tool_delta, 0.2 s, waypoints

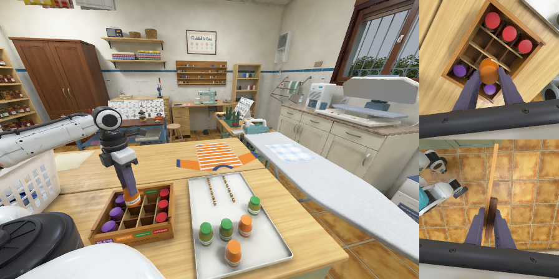R 402 247 -119, 0 100 0, 100 0 2, 19. L -285 366 379, 0 100 0, 82 0 -57, 38. Base. Head 46 25. Camera 542, 0 42 91, 100 0 0

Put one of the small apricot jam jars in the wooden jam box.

R500500499500500500481 L491488499500500499462 E499500
